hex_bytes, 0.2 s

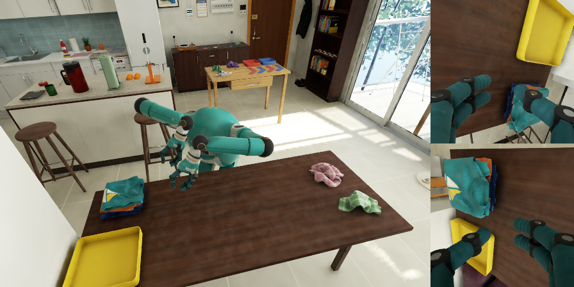R -277 718 871, -50 84 -20, 78 54 32, 29, tips 0 -23 145, 12 22 147, -12 22 147. L -198 720 698, -48 85 -20, -79 -52 -33, 28, tips 0 23 145, 12 -22 147, -12 -22 147. Base. Camera 959, -3 58 82, 100 5 0

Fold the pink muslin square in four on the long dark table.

800800800800800800C67800800800800800800800800800800800800800800800C6980080080080080080080080080074397A872
